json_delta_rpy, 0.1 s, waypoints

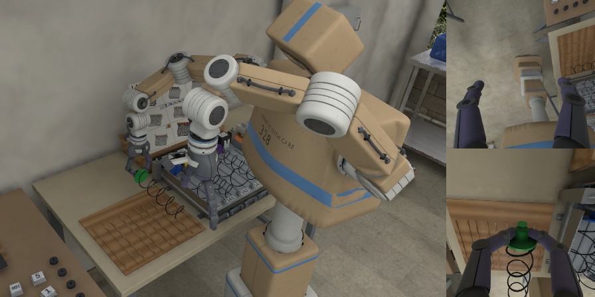R 333 -493 131, 1 0 -100, -97 -26 0, 16, tips 0 -15 145, 0 18 146. L 394 111 495, 0 0 -100, 0 -100 0, 126, tips 0 75 146, 0 -74 147. Base. Camera 727 729 1105, -44 -71 -55, -88 47 9

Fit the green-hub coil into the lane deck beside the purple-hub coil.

{"right": {"position": {"x": -6.9, "y": 3.9, "z": 36.0}, "rotation": {"roll": 0.2, "pitch": 0.5, "yaw": 0.0}, "grip": 0.01, "thumb": {"thumb_x": 0.0, "thumb_y": 34.0, "thumb_z": -21.0}, "index": {"index_x": 0.0, "index_y": -48.0, "index_z": -34.0}}, "left": {"position": {"x": 0.0, "y": 0.0, "z": -0.3}, "rotation": {"roll": -0.1, "pitch": -0.1, "yaw": 0.0}}, "base": {"forward": -0.2, "left": 0.2, "turn_left": -0.1}}
